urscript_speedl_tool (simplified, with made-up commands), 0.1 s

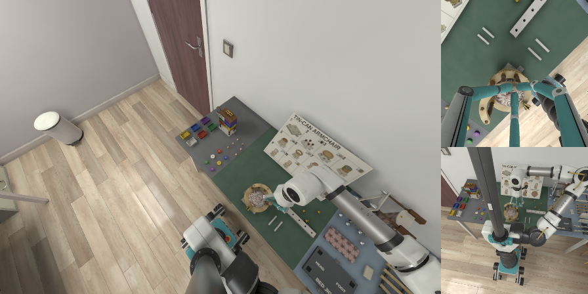R 237 762 107, 0 100 3, -60 2 -80, 8, tips 0 -10 199, 9 5 200, -9 5 199. Base. Camera 1772, 0 89 45, 100 0 0

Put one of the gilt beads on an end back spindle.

speedl(in_tool([-0.025, 0.009, -0.050, 0.05, 0.00, -0.18]), a=5)
rq_move(242)
set_thumb([0.000, 0.000, 0.000])
set_index([0.000, 0.000, 0.000])
set_middle([0.000, 0.000, 0.000])
set_base([0.000, 0.000, 0.00])
